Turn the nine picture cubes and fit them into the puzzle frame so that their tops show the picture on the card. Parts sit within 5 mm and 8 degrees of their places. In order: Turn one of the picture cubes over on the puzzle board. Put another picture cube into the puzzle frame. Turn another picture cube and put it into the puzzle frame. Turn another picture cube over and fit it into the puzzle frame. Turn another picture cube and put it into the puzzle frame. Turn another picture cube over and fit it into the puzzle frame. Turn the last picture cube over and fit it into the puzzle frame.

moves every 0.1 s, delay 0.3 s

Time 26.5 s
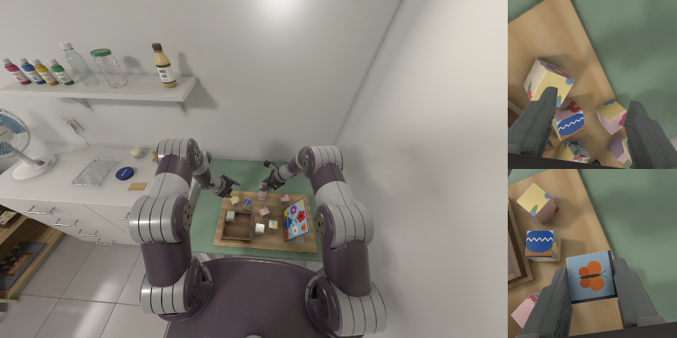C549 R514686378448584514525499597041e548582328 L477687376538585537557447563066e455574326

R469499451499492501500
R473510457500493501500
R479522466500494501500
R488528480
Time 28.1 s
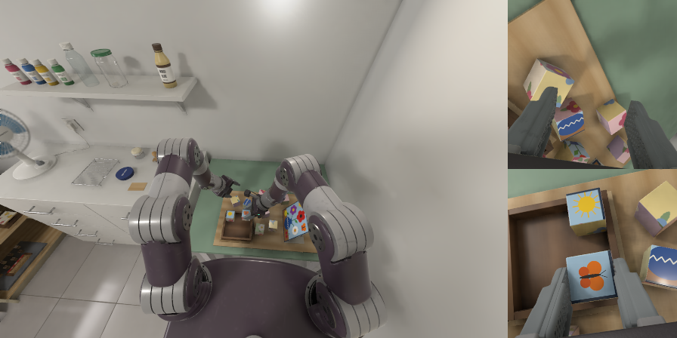C549 R494698346444583502505501600041e533584321 L477688376538585537557447563066e455575327

R503511501
R503509501
R502506500
hold
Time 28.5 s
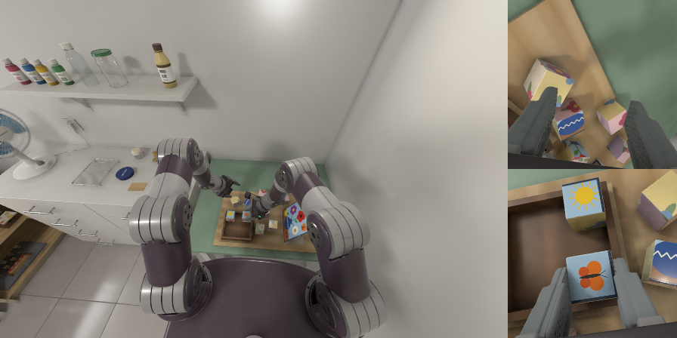C549 R494702346444583502505501600041e533588322 L477687376538585537557447563066e455574327

hold
hold
hold
hold
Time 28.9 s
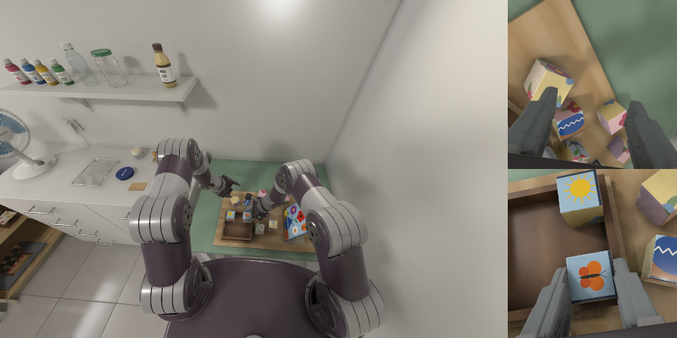C549 R494705347444583503505500600041e533591323 L477687376538585537557447563066e455574327

R502499499
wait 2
R501499499500500500510 L494487490499500501497
R501498499500500500508 L487474481496500503495
R501490498 L481465474493500506500
R501481498 L478463471490501508500
R501471499 L477461470491501509500
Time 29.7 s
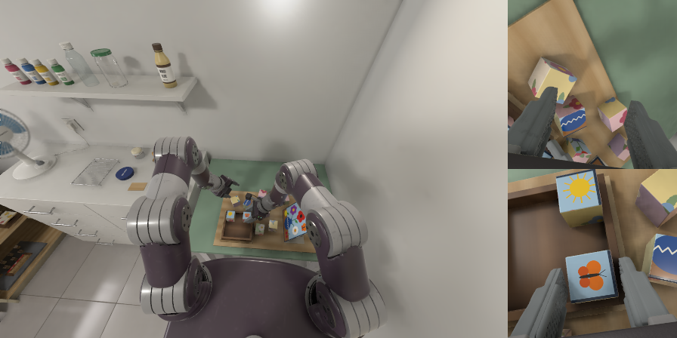C549 R495705346444583502505501600050e533591323 L475684374537586536557448564066e455573325

R500466499500500500505 L476462469493500510496
R500468499 L476462469497499510500
R500474498 L477461469501498510500
R500485499 L478461469506498510500
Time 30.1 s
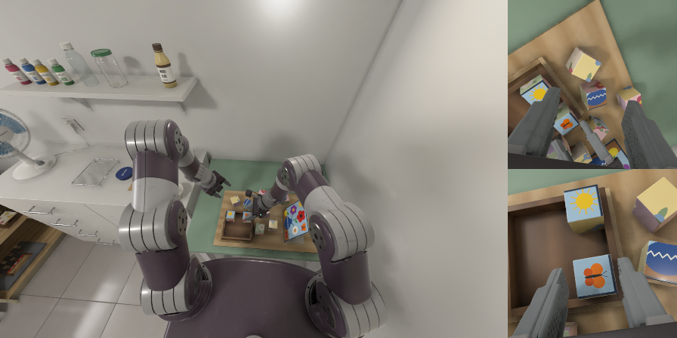C549 R495696347444583503506500600050e534584321 L466668363528592526563462568058e453555317

R500494499 L477462470509498510500
L477464470512498509500
L478465471513498508500
L481469474510498506500
